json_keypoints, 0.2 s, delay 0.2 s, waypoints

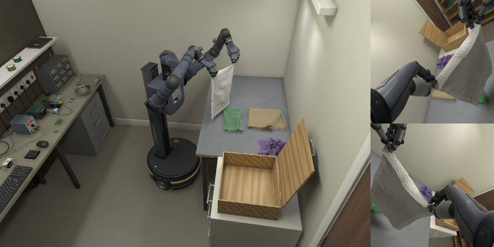R 391 81 452, 20 -5 -98, 97 16 19, 0, tips 14 47 123, 20 62 125, 3 62 125, -13 56 122, -28 58 109. L 453 311 452, 20 -5 -98, -76 62 -19, 0, tips 16 -53 119, 22 -55 126, 4 -54 126, -13 -47 122, -27 -49 110. Base. Camera 1131 -1451 1517, -41 62 -67, 86 50 -7
{"right": {"points": [367.4, 87.4, 569.1, 381.5, 79.7, 449.7, 400.9, 82.9, 453.5], "thumb": [13.6, 47.3, 123.1], "index": [20.5, 62.0, 124.9], "middle": [2.8, 61.6, 125.2], "ring": [-12.6, 55.8, 121.9], "little": [-27.6, 58.1, 109.0]}, "left": {"points": [428.6, 317.1, 569.3, 445.4, 317.4, 450.1, 460.6, 304.9, 453.9], "thumb": [16.0, -52.6, 119.2], "index": [21.6, -55.1, 126.0], "middle": [4.1, -53.8, 126.0], "ring": [-12.7, -46.6, 121.8], "little": [-27.0, -49.0, 109.6]}, "base": [0.0, 0.0, 0.000]}

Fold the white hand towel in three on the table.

{"right": {"points": [367.7, 86.9, 569.2, 381.7, 79.1, 449.9, 401.1, 82.4, 453.6], "thumb": [19.9, 80.7, 102.4], "index": [19.8, 42.5, 117.2], "middle": [4.1, 50.0, 120.5], "little": [-27.7, 58.2, 108.9]}, "left": {"points": [428.7, 317.4, 569.5, 445.7, 317.5, 450.2, 460.9, 305.1, 454.1], "thumb": [19.2, -74.4, 106.0], "index": [19.6, -33.3, 115.8], "middle": [5.0, -41.3, 119.6], "ring": [-12.7, -47.9, 121.1], "little": [-27.1, -48.9, 109.6]}, "base": [0.1, 0.0, 0.106]}
